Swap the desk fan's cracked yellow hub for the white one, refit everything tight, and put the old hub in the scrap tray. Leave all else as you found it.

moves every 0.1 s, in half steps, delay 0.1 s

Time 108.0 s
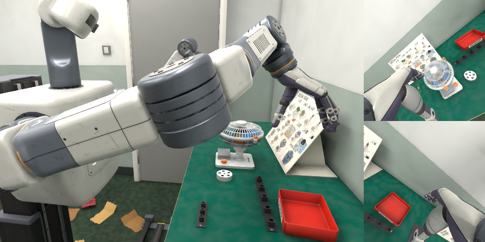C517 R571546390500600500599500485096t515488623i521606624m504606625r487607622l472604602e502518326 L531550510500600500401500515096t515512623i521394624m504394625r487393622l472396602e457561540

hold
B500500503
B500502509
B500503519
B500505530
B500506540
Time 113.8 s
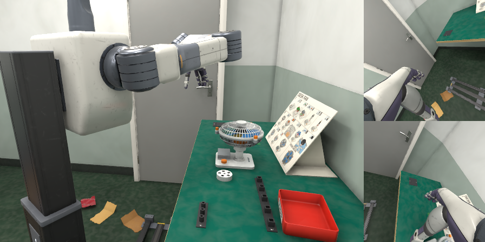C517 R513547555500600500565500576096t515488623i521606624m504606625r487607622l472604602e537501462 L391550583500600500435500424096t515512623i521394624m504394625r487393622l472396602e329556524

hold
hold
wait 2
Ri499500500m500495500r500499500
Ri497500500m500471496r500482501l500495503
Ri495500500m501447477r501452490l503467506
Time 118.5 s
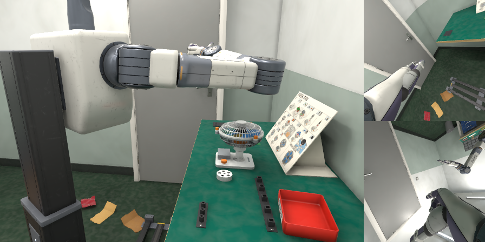C517 R524504550528464589410523537072t515488623i515605624m506543575r490540567l479539560e558521421 L391550583500600500435500424030t556396574i527357597m505347602r483355597l461378585e329556524

R639558429486548661500e502522424
R631562420491554654500e500512430
R623564409494560645500e499500434
R606560402498562629500e498498435
R590560399497564614500e497494439
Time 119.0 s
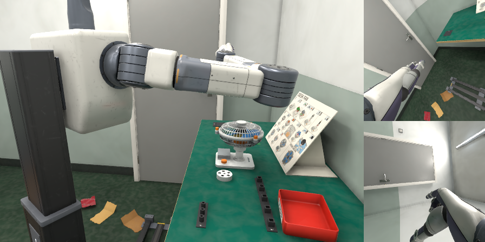C517 R560521530560546566475432570072t515488623i515605624m506543575r490540567l479539560e558525400 L391550583500600500435500424030t556396574i527357597m505347602r483355597l461378585e329556524

R572564396494564598500
R555568395490562581500
R542572396484560569500
R529570398479554556500
R519564402478548547500
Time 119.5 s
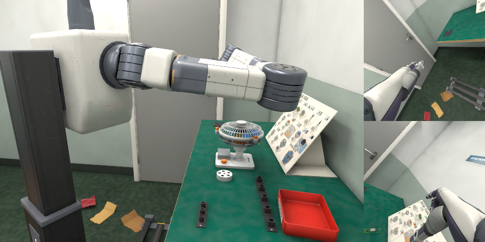C517 R574538505537586536557448564072t515488623i515605624m506543575r490540567l479539560e557524389 L391550583500600500435500424030t556396574i527357597m505347602r483355597l461378585e329556524

R508556407479544541500
R502548413479540535500
R496540422478534530500
R492532433480528525500
R491526443484524520500
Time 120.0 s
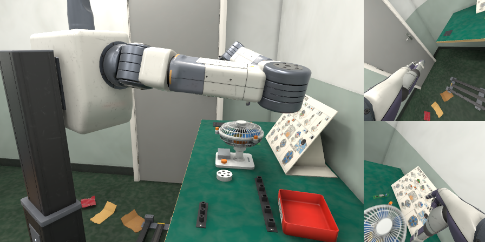C517 R574550485518597514585477547072t515488623i515605624m506543575r490540567l479539560e555523384 L390550583500600500435500424030t556396574i527357597m505347602r483355597l461378585e329556524

R491518454488518517500
R493512466491514512500
R497506480493508508500
R498504489
hold
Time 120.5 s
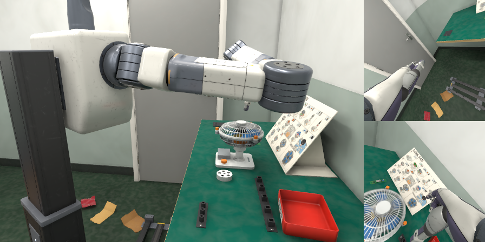C517 R572554474507600503593492536072t515488623i515605624m506543575r490540567l479539560e555522381 L390550583500600500435500424030t556396574i527357597m505347602r483355597l461378585e329556524

R500500500
hold
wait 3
R500496500t500505502i500490502 L527504484500508500500
R500500500t500512501i500483498 L554508469501516498500
R498534499i500484497 L584512452501526498500
